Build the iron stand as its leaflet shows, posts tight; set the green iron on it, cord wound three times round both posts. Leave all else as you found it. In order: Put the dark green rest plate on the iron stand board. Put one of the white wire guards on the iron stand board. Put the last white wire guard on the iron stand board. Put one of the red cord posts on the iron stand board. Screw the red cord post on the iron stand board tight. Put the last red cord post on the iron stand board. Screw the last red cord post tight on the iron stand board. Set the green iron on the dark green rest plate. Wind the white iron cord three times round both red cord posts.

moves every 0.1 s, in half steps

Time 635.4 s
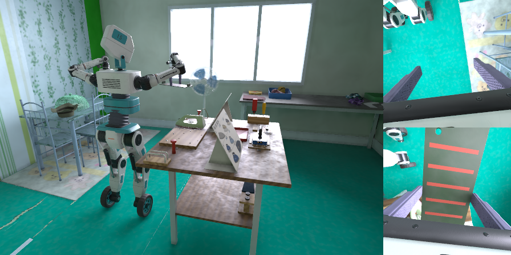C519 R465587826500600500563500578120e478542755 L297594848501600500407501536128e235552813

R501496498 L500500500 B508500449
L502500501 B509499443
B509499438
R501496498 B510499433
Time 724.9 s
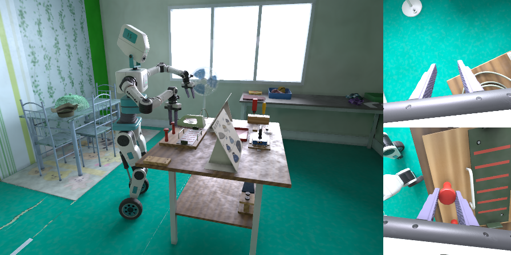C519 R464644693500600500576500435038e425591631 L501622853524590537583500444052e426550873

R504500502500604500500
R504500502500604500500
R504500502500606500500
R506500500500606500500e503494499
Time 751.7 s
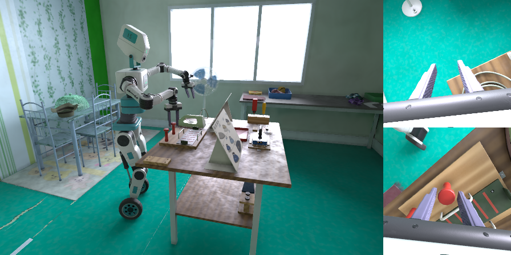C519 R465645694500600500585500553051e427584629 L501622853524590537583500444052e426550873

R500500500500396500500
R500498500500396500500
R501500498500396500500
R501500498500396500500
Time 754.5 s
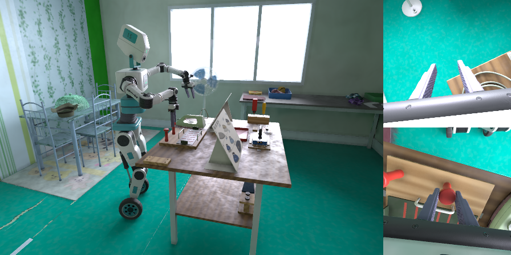C519 R465645694500600501517499599038e426583629 L501622853524590537583500444052e426550873

R500500500497606501500
R500500500499604502500
R500500500499604502500
R502500501499604502500
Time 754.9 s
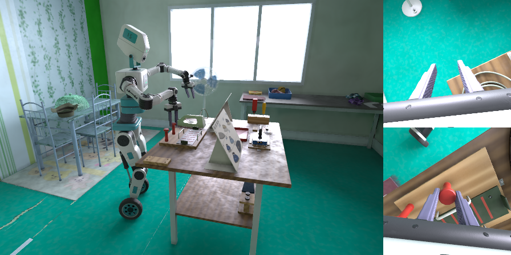C519 R465645693500600501582499557038e426584629 L501622853524590537583500444052e426550873

R502500501499604502500
R502500501499606502500
R502500501499606502500
R502500501499604502500
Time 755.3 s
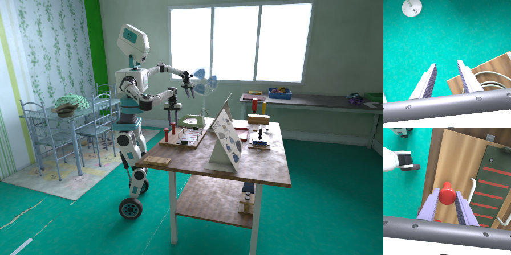C519 R464645693501600500596500470038e426586629 L501622853524590537583500444052e426550873

R502500501501604503500e503502503
R504500502501604503500
R504500502501606503500
R504500502501606503500
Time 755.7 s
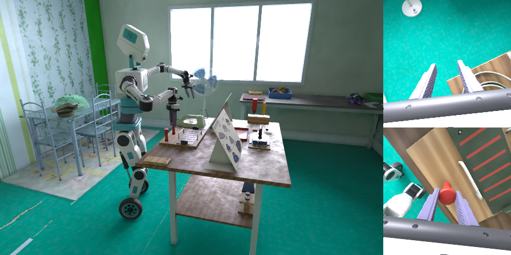C519 R464645693500600500545500411038e426587630 L501622853524590537583500444052e426550873

R504500502502604501500
R504500500502604501500
R504500500502606501500
R504500500500600500500
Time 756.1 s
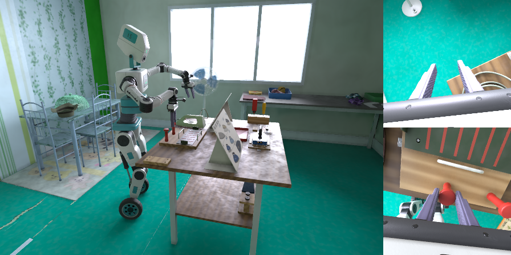C519 R465645694499600500472500404039e426589630 L501622853524590537583500444052e426550873

R500500500500568500490
R497500501500528500490
R499500502500510500490
hold
hold
hold
hold
R500500500500506500527
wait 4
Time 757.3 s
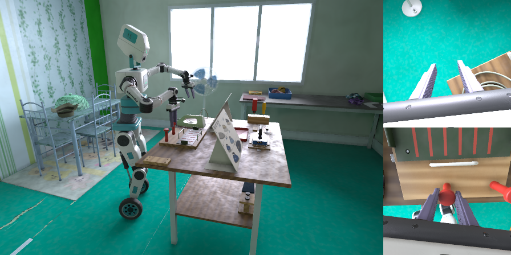C519 R465645693500600500455500411038e425590631 L501622853524590537583500444052e426550873

hold
hold
hold
R500494500
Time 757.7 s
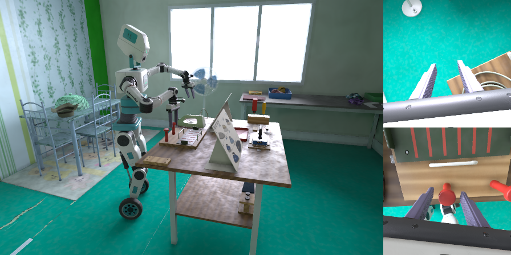C519 R465645693500600500453500412065e425590631 L501622853524590537583500444052e426550873

R500482500
R499464502
R499442502e513470499
R504428506500500500505e522452500
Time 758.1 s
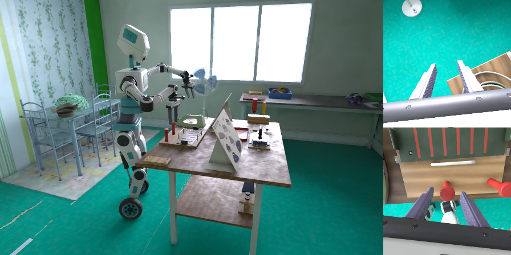C519 R465637694500600500452500412065e427587630 L501622853524590537583500444052e426550873

R511426515e533442509
R520438530499496502500e545444523
R532456548502494501500e550456536
R542474565502494501500e557454550
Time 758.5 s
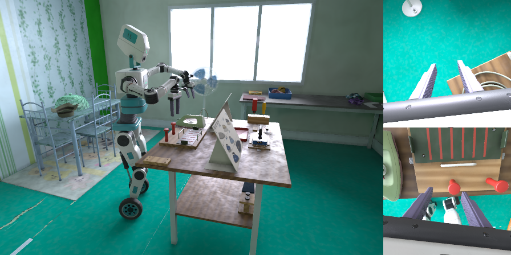C519 R468625698500600500454500411070e436575635 L501622853524590537583500444052e426550873

R547490574500494500500e561458562
R552498578501492498500 Le501494498
R555498582501492498500
R556498584501492498500
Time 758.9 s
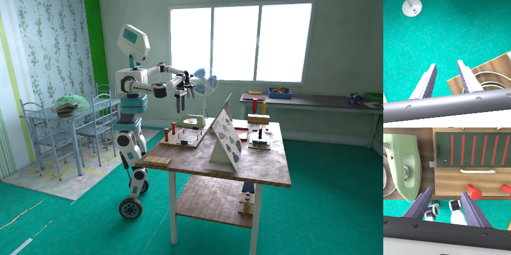C519 R480622717499600500459500409070e449569651 L501622853524590537583500444052e426549872

R555500586501492498500
R556500584501492498500
R556500584501492498500
R553498581501492498500
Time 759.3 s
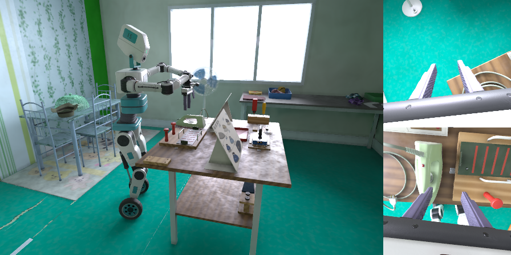C519 R492622736499600500465499406070e458567671 L501622853524590537583500444052e426549872

R549500575502494496500
R540500560502496496500
R527500539501496498500
R514500519
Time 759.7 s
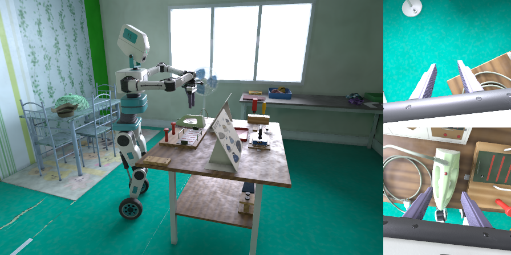C519 R501622749499600499469499405070e460566687 L501622853524590537583500444052e426549872

R506502507
hold
R500500500
hold
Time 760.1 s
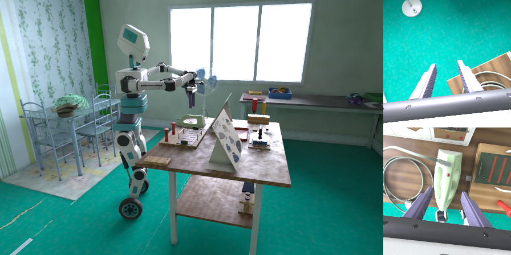C519 R501622750500600500469500405070e460566688 L501622853524590537583500444052e426549872

R500506500
R497516501
R495536502
R494558504
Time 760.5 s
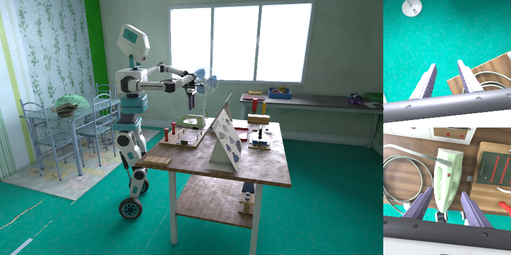C519 R501626750500600500469500405070e460568688 L501622853524590537583500444052e426549872

R493570506503500499500
R494568504
R496562500
R497560501
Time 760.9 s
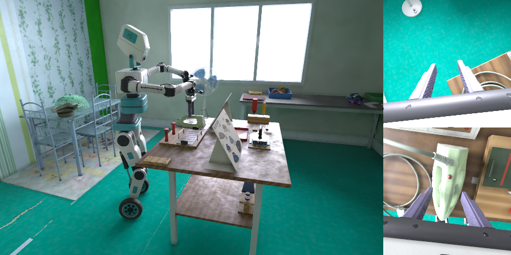C519 R500642751500600501469501405070e460575687 L501622853524590537583500444052e426549872

R499550502
R499536502
R500522500
hold
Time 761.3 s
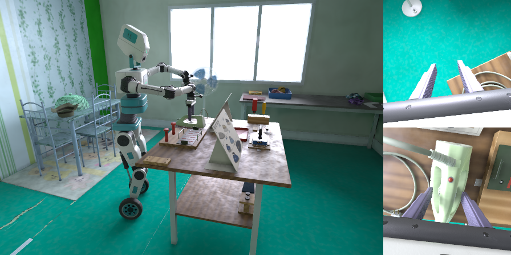C519 R500649751500600501469501405070e459579687 L501622853524590537583500444052e426549872

R500502500
R500500500500500500460
R500500500500500500460
R500500500500500500460
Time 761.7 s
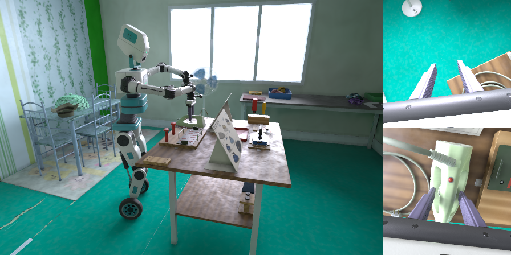C519 R500650751500600501469501405046e459580687 L501622853524590537583500444052e426549872

R500500500500500500460
R500500500500500500464
hold
R500498500
R500486500
R500470500
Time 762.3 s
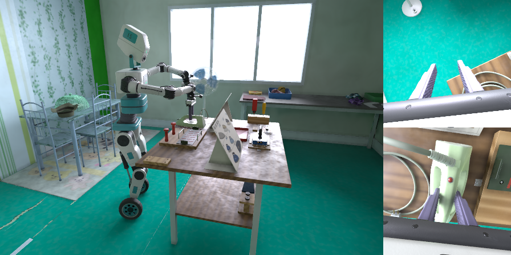C519 R499649751500600500469500405035e459579687 L501623853524590537583500444052e426549872

R502442501
R502422501
R501410498
R500412496501504498500
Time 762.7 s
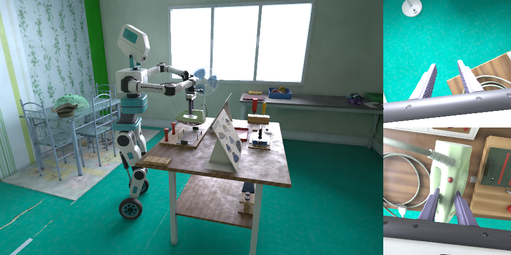C519 R500635751500600501469500405035e460572687 L501622853524590537583500444052e426549872

R498430484501512498500
R499452471500520500500
R498474462500526500500
R499486461498530499500
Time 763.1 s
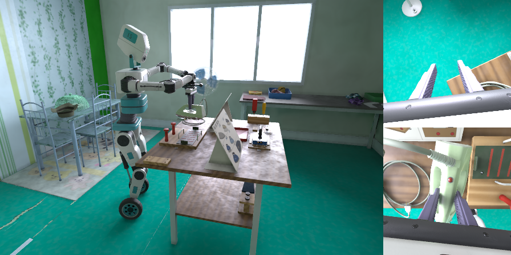C519 R499625746499600501458501409035e460568682 L501623853524590537583500444052e426549872

R498494458498530499500
R498496458501530498500
R498496458501530498500
R498494458500530500500
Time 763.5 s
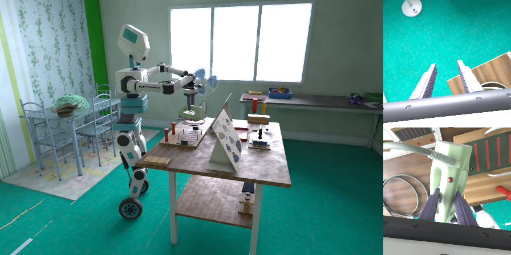C519 R499625736500600501436501423035e458568673 L501623853524590537583500444052e426549872

R498494458500530500500
R498494458498530499500
R498494458498530499500
R498494458498530499500
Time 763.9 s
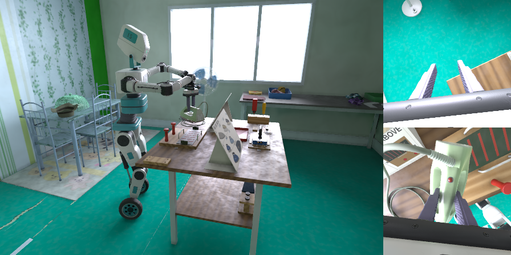C519 R499625728500600501422501438035e456569665 L501623853524590537583500444052e426549872

R498494458500532500500
R498494458500532500500
R498494458498530499500
R497494460498530499500
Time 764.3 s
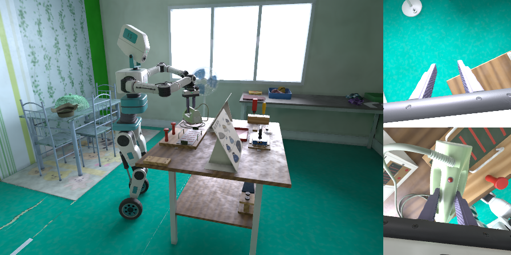C519 R498625717500600501408500461035e453570658 L501623853524590537583500444052e426549872

R497494460498530499500
R498494458498530499500
R498494458498530499500
R498494458500530500500
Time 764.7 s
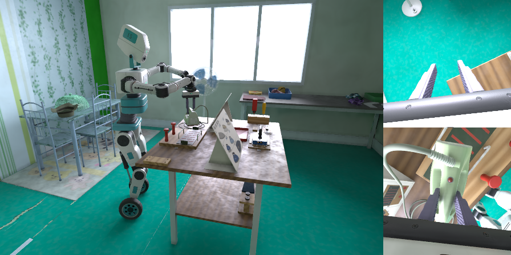C519 R498625708500600500401500484035e450570652 L501623853524590537583500444052e426549872

R498494458500530500500
R498494458498530499500
R495494459498530499500
R496496457498530499500
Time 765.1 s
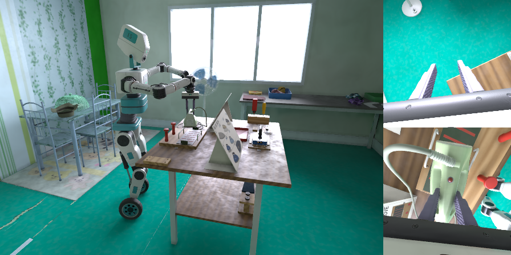C519 R498625699500600500400500507035e446570645 L501623853524590537583500444052e426549872

R497500445500530500500
R496502431500526500500
R496506422497518501500
R497510425497510501500
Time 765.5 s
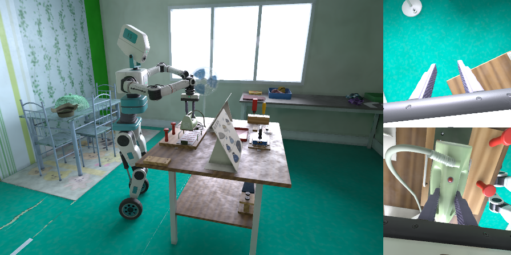C519 R497627685500600501403500526035e439571637 L501622853524590537583500444052e426549872

R497510440498506499500
R498504462
R498496484
R500494496
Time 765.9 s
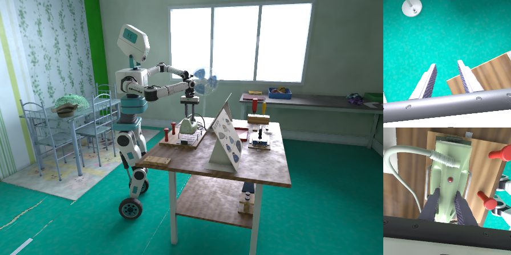C519 R497629675500600501404500528035e435572633 L501622853524590537583500444052e426549872

hold
hold
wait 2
R497492501
hold
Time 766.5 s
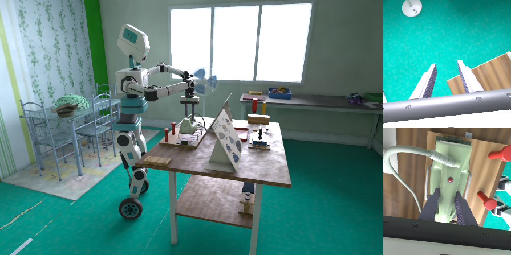C519 R496629676500600501404500528035e435572633 L501623853524590537583500444052e426549872

hold
hold
R500504500
R500518500
R500530500497502501500
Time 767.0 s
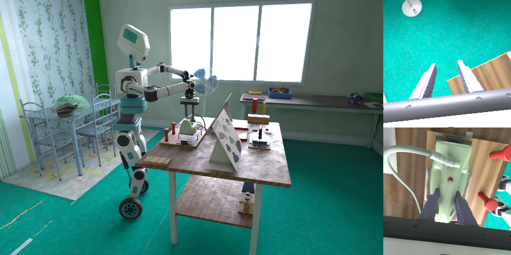C519 R497631676501600501404500528035e434573633 L501623853524590537583500444052e426549872

R498534499
R500532500
R498528499
R499520502
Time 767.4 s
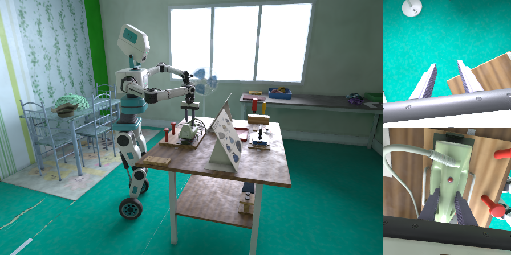C519 R497640675500600500404500529035e434576633 L501622853524590537583500444052e426549872

R499512502
R500504500
hold
hold
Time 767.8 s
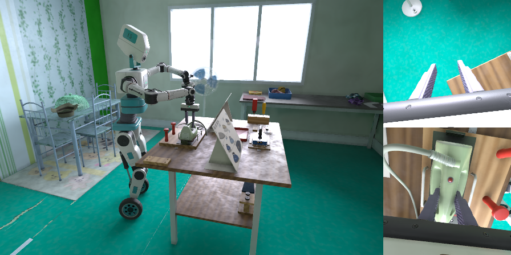C519 R497642676500600500404500529035e434577633 L501622853524590537583500444052e426549872

R498500499500500500534 L499504487
R498498499 L498506469
R498488499 L498512443
R500472500 L497518419500498500500
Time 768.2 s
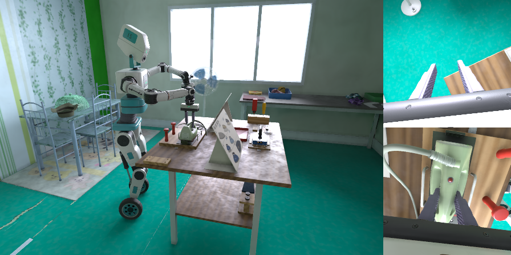C519 R496642675500600500404500529037e434577633 L501624846524590537583500444052e429549870

R502444501 L496522401
R496432500 L496524390501500498500e559496438
R490422498 L496524386e558494429
R479422493 L496524386
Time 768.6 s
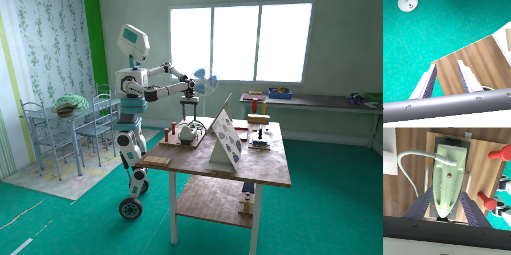C519 R496627675501600500404501529069e434571633 L500629823525589538583500445052e442549856

R457432489 L498524386
R438446483 L496526386
R424464479 L496524386
R414478477 L495524387
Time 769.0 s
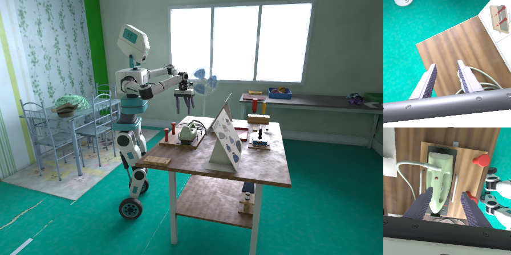C519 R483615672501600500404501529069e426568626 L500635798524589538584501445052e453552837

R408482477 L496522396e527514409
R403484477 L497520410
R410484477 L499514435
R422488480 L499508461
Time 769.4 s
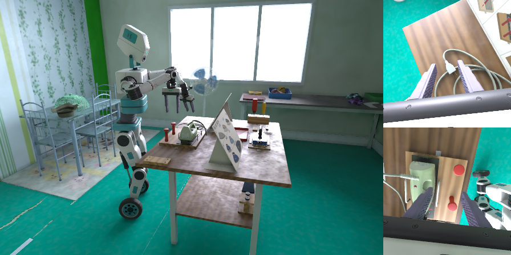C519 R463611667502600500404502529069e410566618 L499639778524589538584501445052e458556819

R444492488 L499504482
R466496494
R486498498
R496500498501500503500
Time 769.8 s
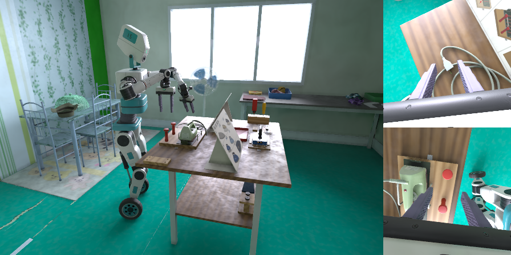C519 R455610665501600500404501529069e403565615 L499640776524589537584500445052e458556817

hold
hold
hold
hold
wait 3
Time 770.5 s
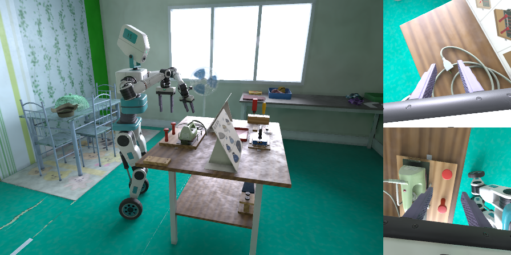C519 R455610665500600500404500529069e403565615 L499640776525589537583500445052e458556817

L500504500500496500500
L501510498501490498500
L502520496501482498500
L502528494500476500500
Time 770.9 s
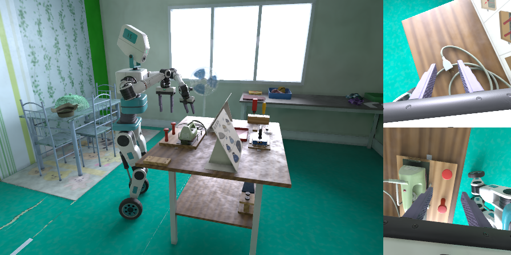C519 R455610665500600500404500529069e403565616 L499643775521589540589500454052e458558815

L500532494500474500500
L500530494500474500500
L500530494500474500500
L500532496498474499500
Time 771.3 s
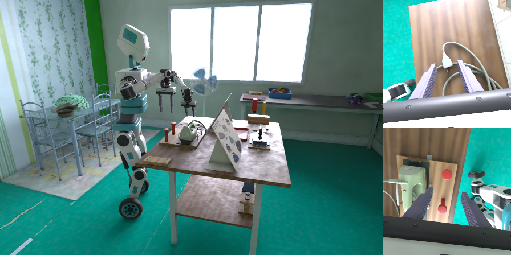C519 R455610665500600500404500529069e403565616 L499650774512589543596500473052e459564808

L500532496499476497500
L500530496501478498500
L501532503500484500500
L502536510500490500500
